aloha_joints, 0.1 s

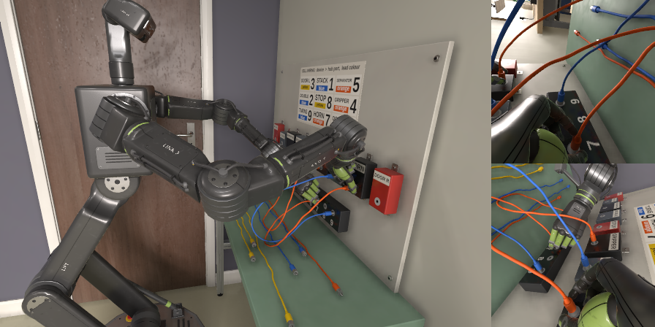R joints 62 46 -42 75 92 -70 -86, 624 -281 225, 56 -1 -83, 1 100 -1, 12, tips 16 27 124, 15 66 125, 7 43 68, -10 40 62, -21 39 57. L joints 87 7 -115 70 46 -16 -1, 625 -95 102, 70 0 -72, 0 100 0, 12, tips 15 -28 124, 15 -66 125, 6 -43 74, -10 -40 66, -22 -39 59. Torso joints 446. Base. Camera 176 -890 497, 23 93 -29, 97 -24 2
[1.513, 0.115, -2.013, 1.215, 0.806, -0.283, -0.012, 0.12, 0.015, -0.028, 0.124, 0.015, -0.066, 0.125, 0.006, -0.043, 0.074, -0.010, -0.040, 0.066, -0.022, -0.039, 0.059, 1.087, 0.809, -0.740, 1.305, 1.599, -1.214, -1.502, 0.13, 0.016, 0.027, 0.124, 0.015, 0.066, 0.125, 0.007, 0.043, 0.068, -0.010, 0.040, 0.062, -0.021, 0.039, 0.057, 0.446, 0.000, 0.000, 0.000]

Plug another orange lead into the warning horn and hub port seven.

[1.508, 0.128, -1.995, 1.242, 0.781, -0.304, -0.002, 0.12, 0.015, -0.028, 0.124, 0.015, -0.066, 0.125, 0.006, -0.043, 0.074, -0.010, -0.040, 0.066, -0.021, -0.039, 0.059, 1.086, 0.817, -0.739, 1.324, 1.599, -1.219, -1.486, 0.12, 0.015, 0.028, 0.124, 0.015, 0.066, 0.125, 0.007, 0.043, 0.070, -0.010, 0.040, 0.065, -0.021, 0.039, 0.063, 0.446, 0.000, 0.000, 0.001]
